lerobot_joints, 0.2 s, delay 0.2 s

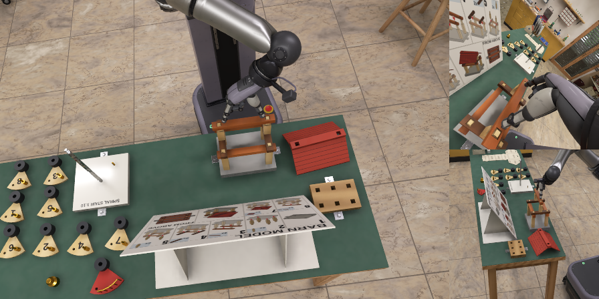R joints 138 9 45 81 117 101 -31, 516 -97 219, 17 -3 -98, -18 -98 0, 56, tips 13 -7 104, 13 86 105, 5 37 62, -8 34 55. Torso joints 680. Base. Camera 946 -204 958, -44 5 -90, 29 95 -9
{"j1.pos": 137.9, "j2.pos": 8.9, "j3.pos": 45.4, "j4.pos": 80.9, "j5.pos": 116.6, "j6.pos": 100.5, "j7.pos": -30.5, "grip.pos": 69, "thumb_x.pos": 12.9, "thumb_y.pos": -6.8, "thumb_z.pos": 104.3, "index_x.pos": 12.6, "index_y.pos": 85.7, "index_z.pos": 104.9, "middle_x.pos": 5.0, "middle_y.pos": 37.1, "middle_z.pos": 62.0, "ring_x.pos": -8.2, "ring_y.pos": 34.0, "ring_z.pos": 55.1, "t1.pos": 679.9, "forward.pos": 0.0, "left.pos": 0.0, "turn_left.pos": 0.0}

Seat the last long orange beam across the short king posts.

{"j1.pos": 137.1, "j2.pos": 8.9, "j3.pos": 45.0, "j4.pos": 82.2, "j5.pos": 116.1, "j6.pos": 99.2, "j7.pos": -29.1, "grip.pos": 69, "thumb_x.pos": 12.9, "thumb_y.pos": -7.1, "thumb_z.pos": 104.7, "index_x.pos": 12.8, "index_y.pos": 84.9, "index_z.pos": 105.6, "middle_x.pos": 5.0, "middle_y.pos": 37.1, "middle_z.pos": 62.1, "ring_x.pos": -8.3, "ring_y.pos": 34.7, "ring_z.pos": 54.7, "t1.pos": 679.9, "forward.pos": 0.0, "left.pos": 0.0, "turn_left.pos": 0.0}
